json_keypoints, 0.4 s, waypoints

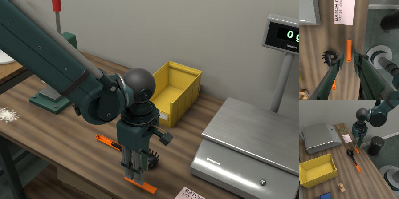R 719 170 67, -1 2 -100, -71 -70 0, 37. Camera 605 -470 825, 18 77 -61, 97 -22 0
{"arm": {"points": [720.6, 168.2, 187.0, 739.5, 190.1, 67.2, 699.3, 150.3, 66.9]}}

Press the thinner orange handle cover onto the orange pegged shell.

{"arm": {"points": [721.0, 167.9, 186.3, 740.4, 187.9, 66.2, 700.2, 148.1, 66.4]}}
